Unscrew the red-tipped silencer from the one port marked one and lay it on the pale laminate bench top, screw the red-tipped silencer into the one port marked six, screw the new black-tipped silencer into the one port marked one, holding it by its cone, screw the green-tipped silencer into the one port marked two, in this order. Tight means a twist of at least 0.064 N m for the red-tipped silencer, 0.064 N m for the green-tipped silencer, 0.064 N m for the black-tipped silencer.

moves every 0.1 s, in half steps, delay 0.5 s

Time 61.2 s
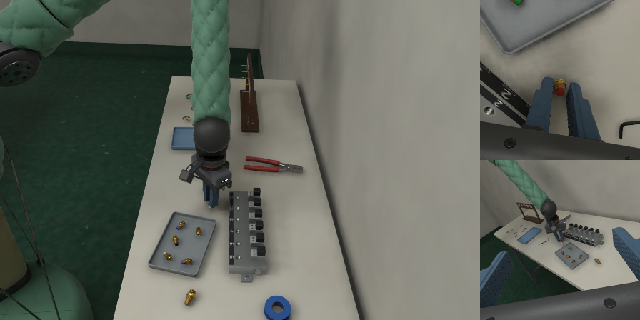C539 R413586315564519574574509433110e315684280 L489689437499600500439500579024e472534515

L496468501
L496458499
L496464499
L496478501
L498488500
hold
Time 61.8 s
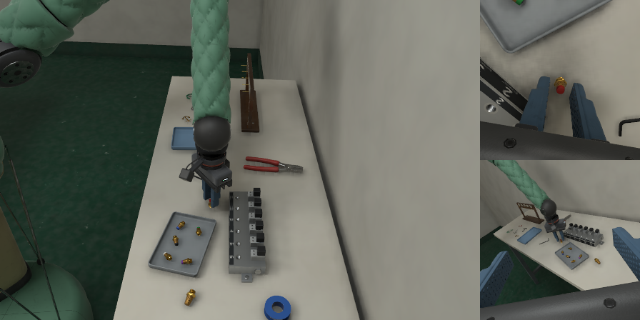C539 R413586315564519574574509433110e315684280 L490687437500600500439500580023e471534516

hold
hold
L498504500
L498514500
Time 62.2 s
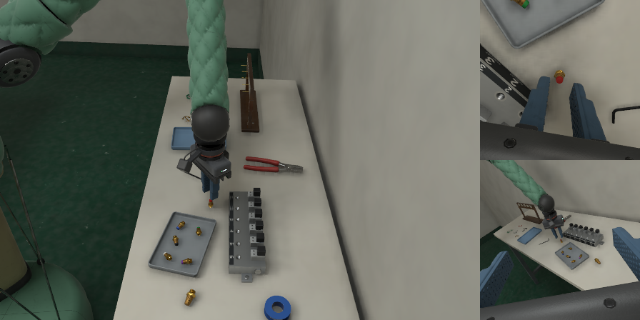C539 R412586315564519574574509433110e315684280 L489681437500600500440500580023e467531519

L498528502
L498534502e528522469
L498526500
L496514501
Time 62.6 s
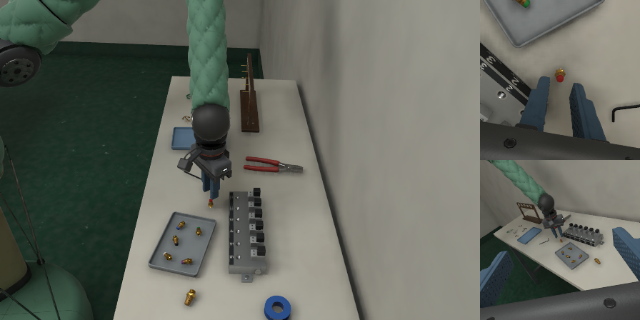C539 R413586315564519574574509433110e315684280 L489680437500600500440500580023e467531519

L496506501
hold
hold
hold
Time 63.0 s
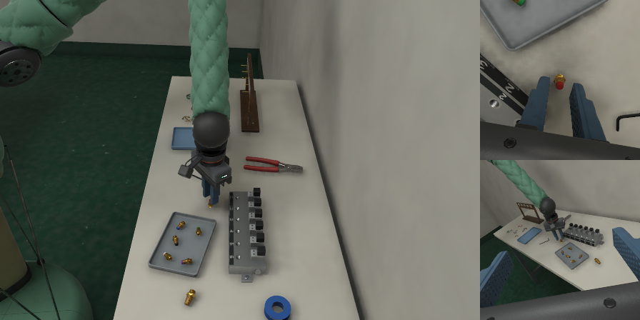C539 R413586315564519574574509433110e315684280 L490686438500600500440500580023e471533516

L498496500500500500476
hold
hold
hold
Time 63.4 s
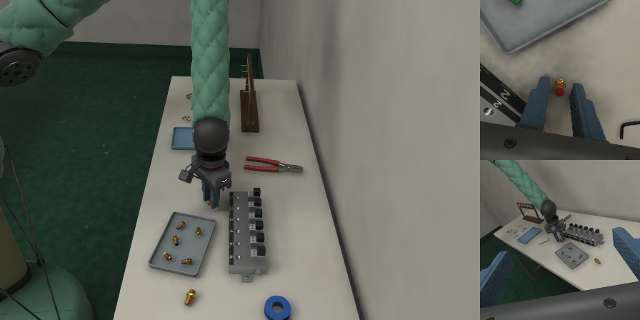C539 R413586315564519574574509433110e315684280 L489689438500600500440500580023e472534515

hold
hold
L499480494500502498500
L504464483499506494500
L513450458493516479500
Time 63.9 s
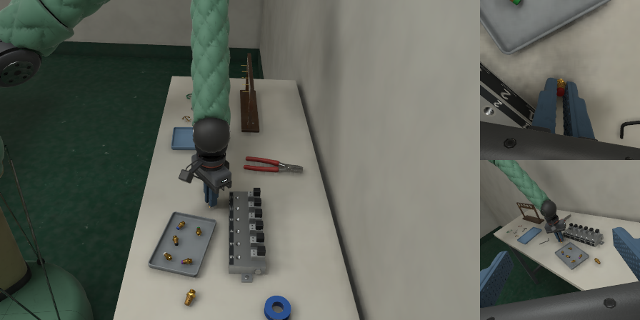C539 R413586315564519574574509433110e315684280 L490689438500600500440500580009e472534515

L521448438486524464500e496490491
L525454427486524456500e509516504
L527464427486522454500e529552518
L532468419493524469500e532534477
L534472413504530489500e527502427
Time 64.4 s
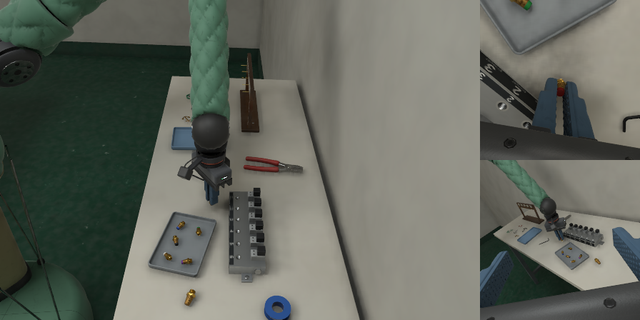C539 R413586315564519574574509433110e315684280 L490685436502600499441502581009e470532515

L527480418514530509500e528504422
R493498495 L522486432520528524500e539538453
L520492442522526534500e551572471
R497496505 L521500444520528537500e556578455
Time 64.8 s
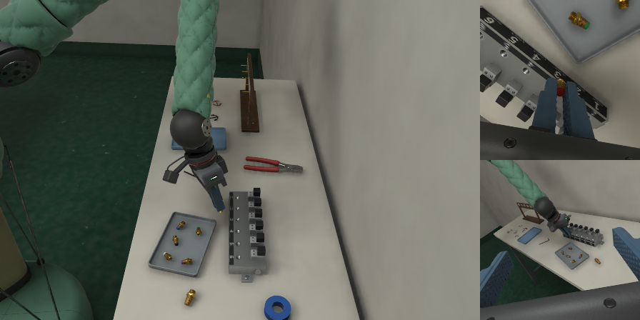C539 R413586315564519574574509433110e315684280 L497675419532594486463526589009e471534516

R499496504 L519508447515526534500
L512514461508518519500
L503514477503510505500
L496506493500504500500
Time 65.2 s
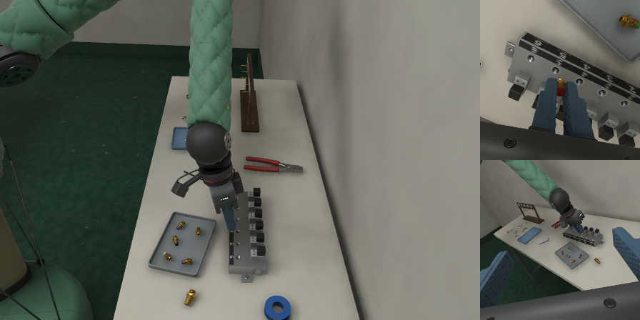C539 R413586314564519574574509434110e315684280 L503672403524597490480515597009e476536505

R494496501
L498496502
hold
hold
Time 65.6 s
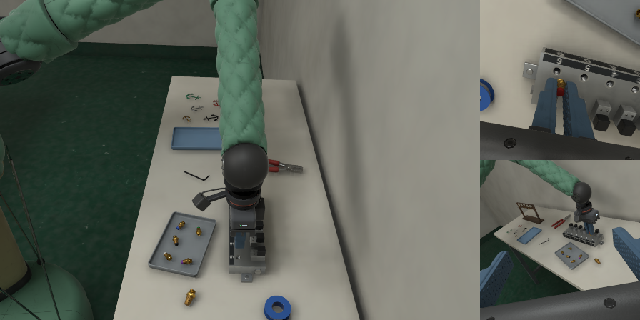C539 R413586315564519574574509434110e315684280 L508675392500600500497500600009e485548496

hold
hold
L498496502
L498498502
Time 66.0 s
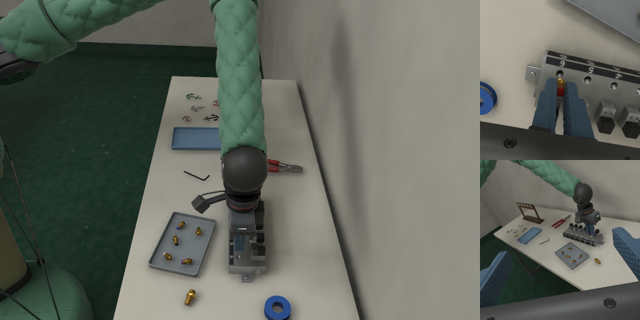C539 R413586315564519574574509433110e315684280 L507676391500600500498500600009e485549495

hold
hold
L498500500
L496506501
L496514501
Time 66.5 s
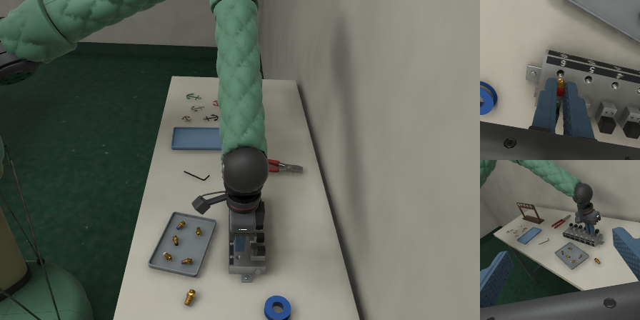C539 R413586315564519574574509433110e315684280 L508676391500600500498500600009e486549495

L498518500
L498518500
L496516501
L496508501
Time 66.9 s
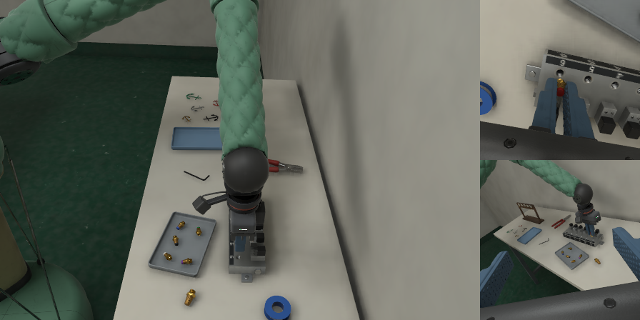C539 R413586315564519574574509433110e315684280 L508676392500600500498500600009e486549494

L498502500
L498500502
hold
hold
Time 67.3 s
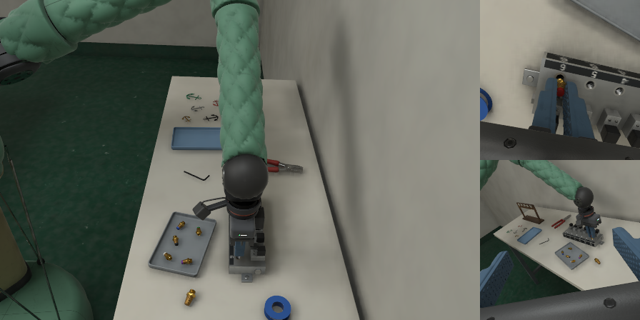C539 R413586315564519574574509433110e315684280 L508681392500600500498500600009e487551493

hold
L496500501500502500500
L496500501500514500500
L497500503500532500500
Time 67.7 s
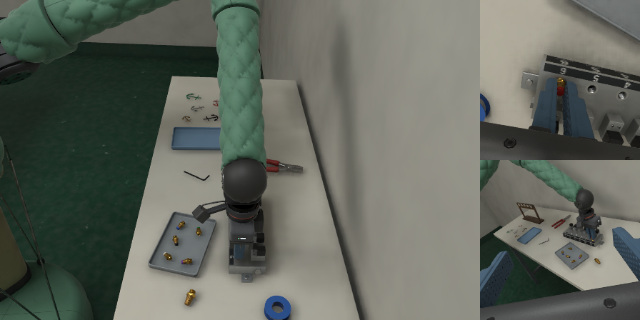C539 R413586315564519574574509433110e315684280 L508682391500600500498500600008e487551492

L497500503500554500500
L497500503500574500500
L497500503500592500500
L497500503500604500500
L498500502502610500500
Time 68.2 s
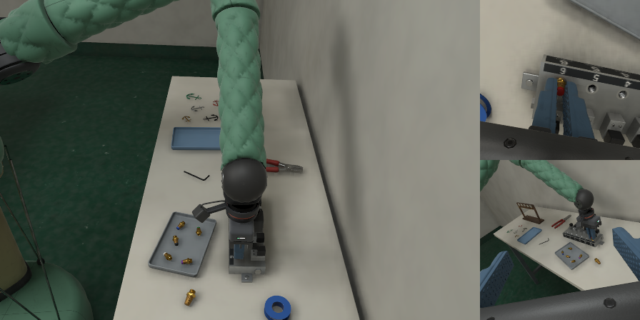C539 R413586315564519574574509433110e315684280 L508682391500600500502500600008e487552492

L498500502502610500500
L498500502500612500500
L498500502500610500500
L499500504500612498500
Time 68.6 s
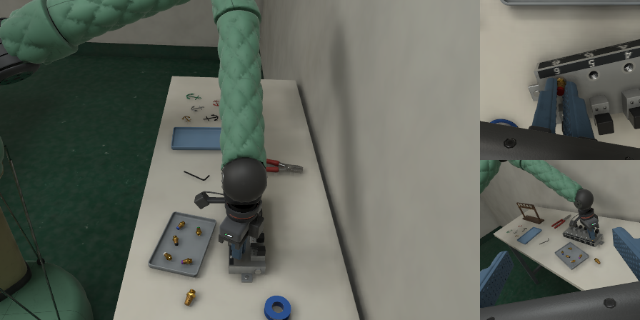C539 R413586315564519574574509433110e315684280 L508682391500600500552500585008e488556496

L498500502500610498500
L499500504502608500500e509526494
L498500502502608498500
L500500502500610498500
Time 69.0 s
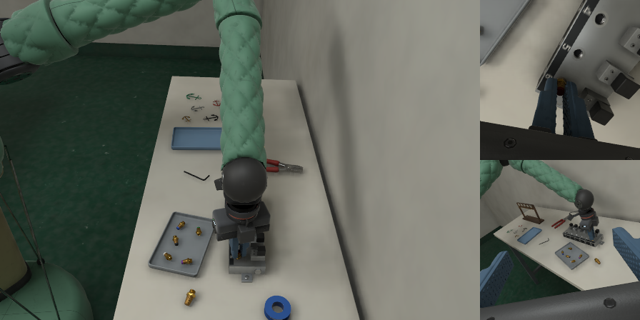C539 R413586315564519574574509433110e315684280 L507682391500600500598500520008e490561499

L500502502500612500500
L500502502502612498500
L500502502500612498500e509522492
L500502502500612498500
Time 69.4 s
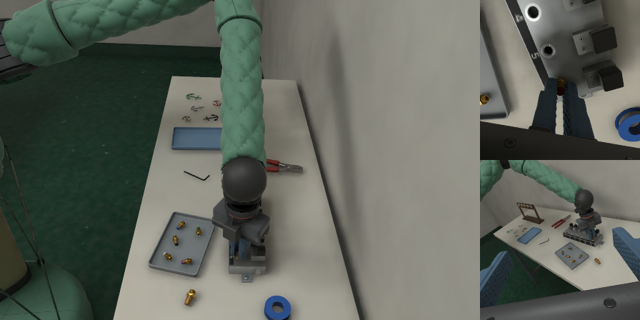C539 R413586315564519574574509433110e315684280 L507682391499600500580500440008e491565501

L500502502500612498500
L500502502500610498500e507518492
L500502502500610500500
L500502502500600500500
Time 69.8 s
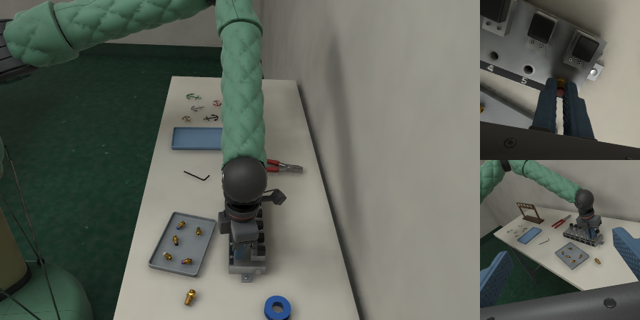C539 R413586315564519574574509433110e315684280 L507682391500600500510500401008e491568503

L500502500500558498500
L500502500500522498500
hold
hold
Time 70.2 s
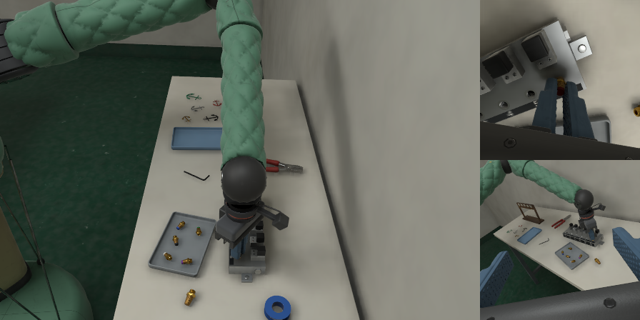C539 R413586315564519574574509433110e315684280 L507682392500600500433500426008e492571505

L500500500500500498510
L500500500500498498507e503492477
L500500500500486500500
L496496501500470500500
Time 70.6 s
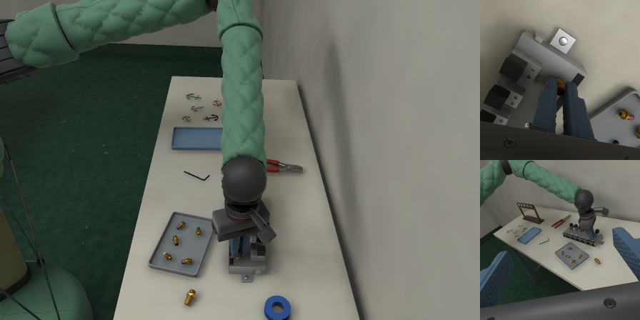C539 R413586315564519574574509433110e315684280 L507682392500600500407500464008e492572505

L496494501500448498500
L496494501500428498500
L496494501500410500500
L498496500500400500500e503494477
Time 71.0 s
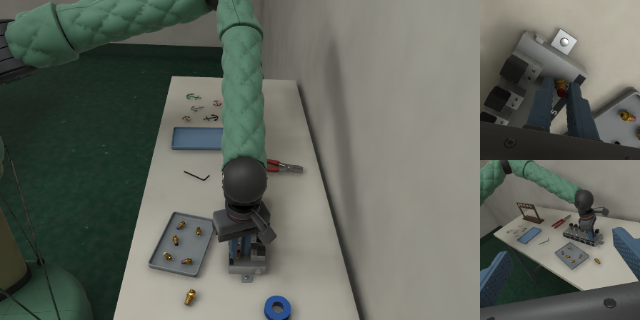C539 R413586315564519574574509433110e315684280 L508683391500600500407500463015e492571505

L498496500502394500500
L498496500500392500500
L498496500500392500500
L496498501500394500500e503492475
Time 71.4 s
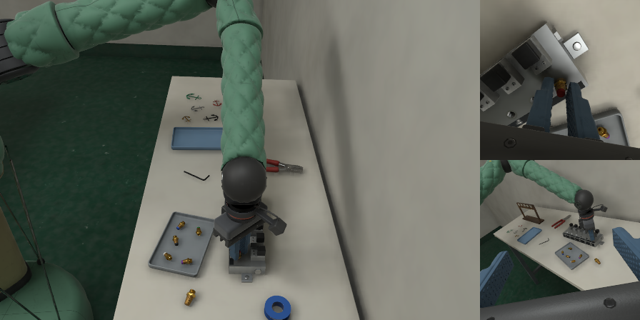C539 R413586315564519574574509433110e315684280 L507683392500600500433500426015e491569504

L498496500500394500500
L498496500500392500500
L498496498502392500500
L496498501502392500500
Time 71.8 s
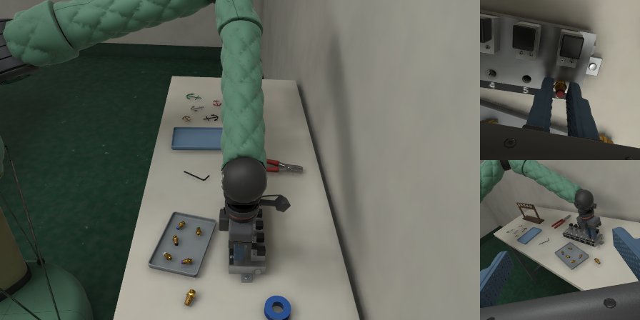C539 R413586315564519574574509433110e315684280 L508683392500600500507500400015e491566502

L498496500500394500500e501490475
L496496501500392500500
L496496501500394500500
L498496500500388500500
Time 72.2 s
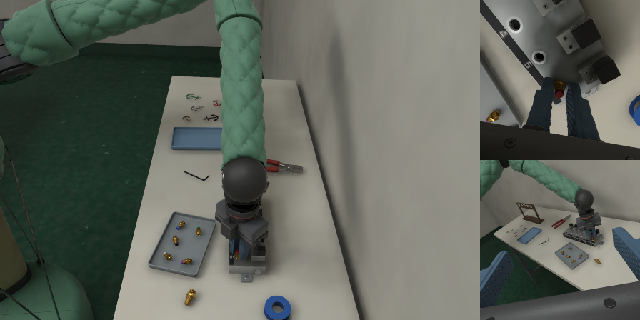C539 R413586315564519574574509433110e315684280 L508683392500600500570500429015e490562500

L498494500500386500500
L498496500500386500500
L496496501500386500500
L498496498500388500500
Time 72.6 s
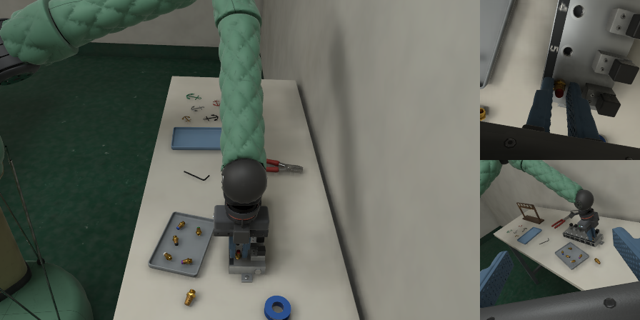C539 R413586315564519574574509433110e315684280 L507683392500600500599500512015e489558497

L498496500500388500500
L498496500502386500500
L496496501500386500500
L496496501500388500500
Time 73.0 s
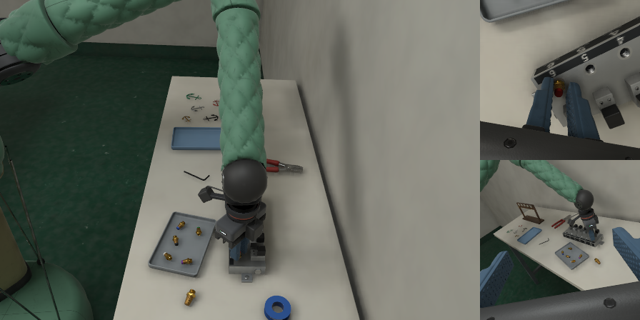C539 R413586315564519574574509433110e315684280 L508683392500600500564500577015e487552492

L498496500500388500500e484464434
L498496500502388498500
L496496501502408500500
L496496501500452500500
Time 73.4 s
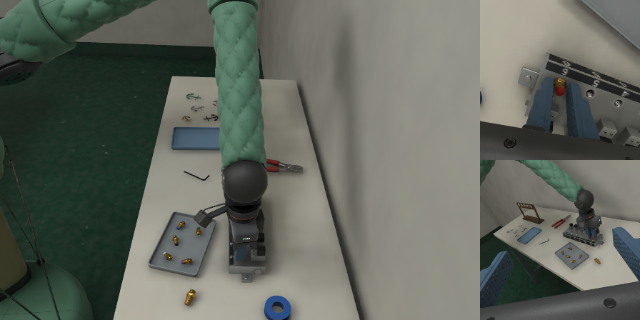C539 R413586315564519574574509433110e315684280 L508683392500600500484500599015e484544485

hold
hold
hold
L498496498500500500484e511518496
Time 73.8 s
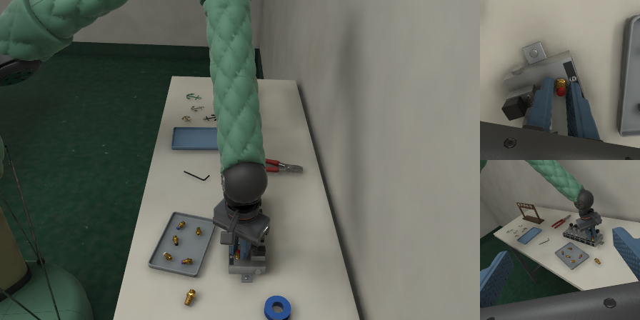C539 R413586315564519574574509433110e315684280 L507683392500600500411500545015e479534474

L497496497500502500500e515524503
L498496498500516498500e518528508
L498496500500530498500
L498496500500550500500
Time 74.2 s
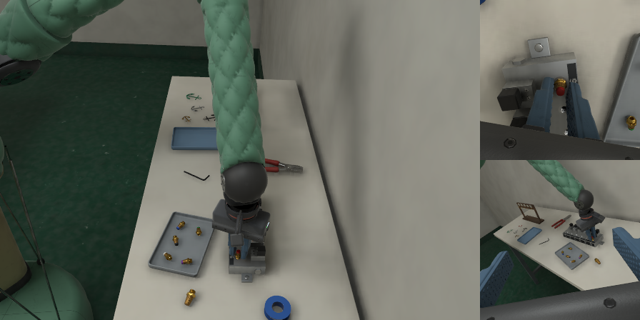C539 R413586315564519574574509433110e315684280 L507683392500600500406500534015e478532471

L498496500500572500500
L498496500500590500500
L498496500500604500500e525550529
L498496500500608500500
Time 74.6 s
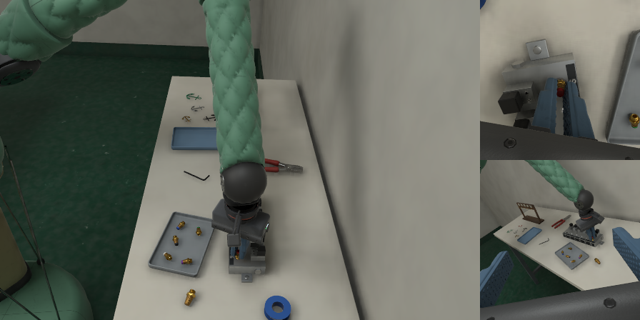C539 R413586315564519574574509433110e315684280 L507683391500600500409500542009e479534474

L498496500500610500500
L498496500500610500500
L498496500500610500500
L498496500500610500500
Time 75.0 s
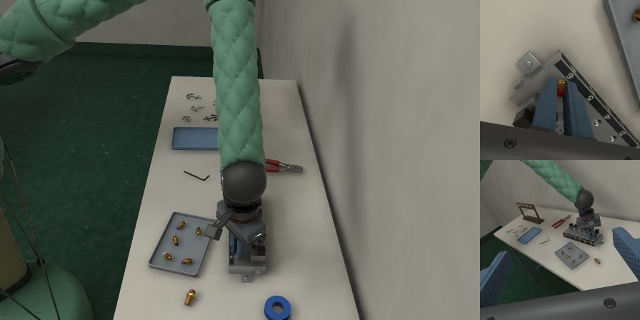C539 R413586315564519574574509433110e315684280 L507683391500600501448500585009e483540481

L498496500500608500500
L498496500500610500500
L498496500500610500500
L498496500500610500500
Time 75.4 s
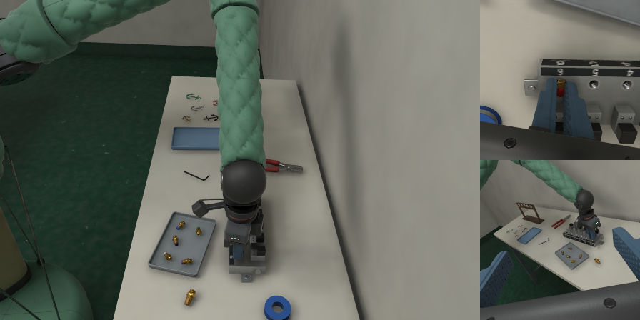C539 R413586315564519574574509433110e315684280 L507683391500600500529500596009e486549490

L498496500500612500500
L498496502500612500500
L498496502500612498500
L498496502500610498500
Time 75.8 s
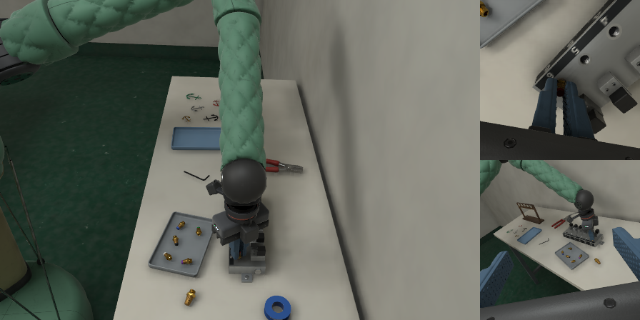C539 R413586315564519574574509433110e315684280 L507683391500600500590500543009e488556496

L498496500502612498500
L498496500502612500500
L498496500500610500500
L498496500500610500500
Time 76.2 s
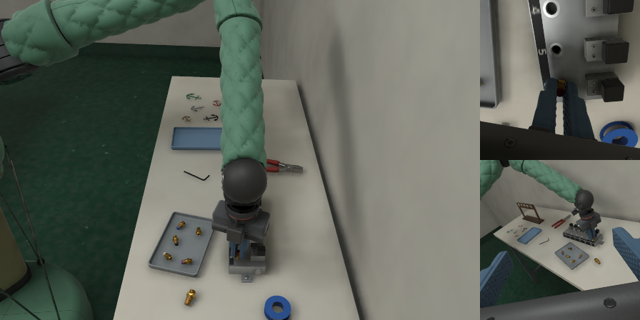C539 R413586315564519574574509433110e315684280 L507683391500600500592500460009e490562499

L498496502500610498500
L498496500500610498500e507522496
L500496500500606500500
L500496500500604500500
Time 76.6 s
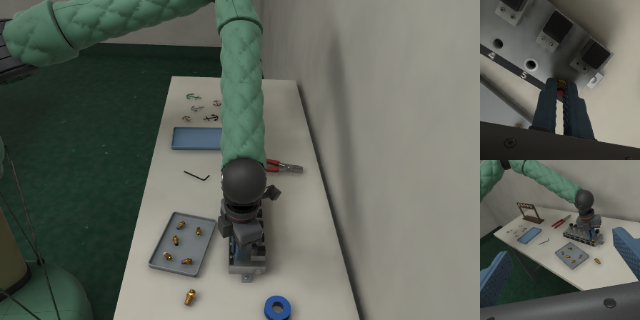C539 R413586315564519574574509433110e315684280 L507683391500600500531500405009e491565501

L498496500500602498500
L498496500500570498500
L498496500500526500500
hold
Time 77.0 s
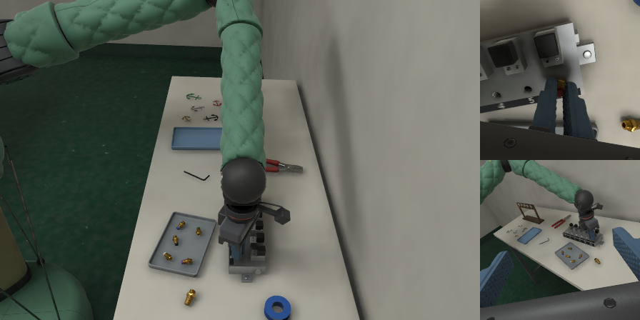C539 R413586315564519574574509433110e315684280 L507683391500600500450500413009e491569503

hold
L498496500500500498510
L498496500500500498507
L498496500500498500500
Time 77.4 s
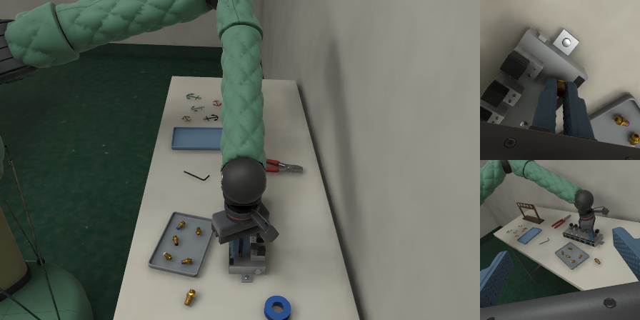C539 R413586315564519574574509433110e315684280 L507683391500600500410500456009e491570504

hold
L498498500500494500500
L498496500500482500500e503490477
L496496501500464500500
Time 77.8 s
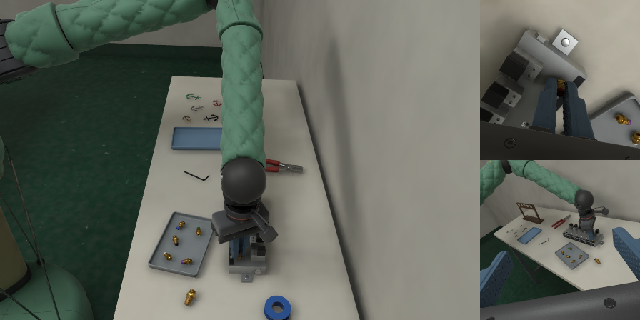C539 R413586315564519574574509433110e315684280 L507683391500600500409500458009e491571504

L496496499500444500500
L496498501500424500500
L498496500500404500500
L498496500502394500500
